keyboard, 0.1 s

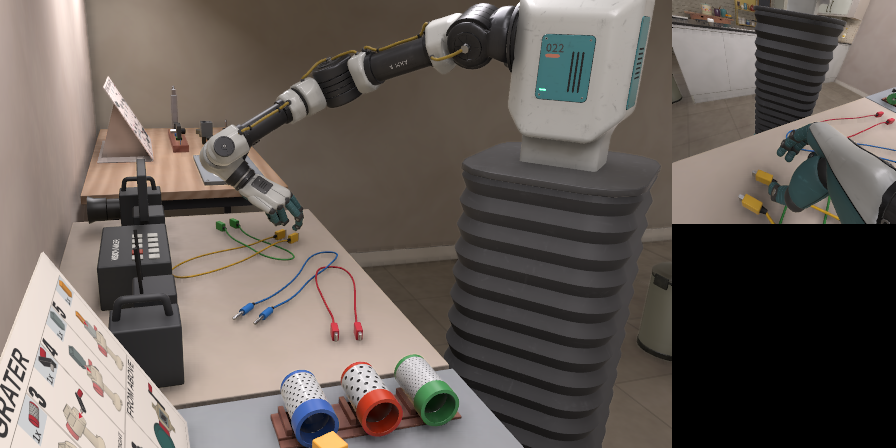R -98 444 1342, 30 88 37, 85 -7 -53, 37, tips 15 21 124, 24 72 126, 6 72 125, -10 40 66, -21 39 59. Base. Camera 503, 1 32 95, 100 -4 0

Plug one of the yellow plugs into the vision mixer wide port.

> d1 f3 w2 x6 thumb 0 5 0 index 0 -6 0 middle 0 -3 0
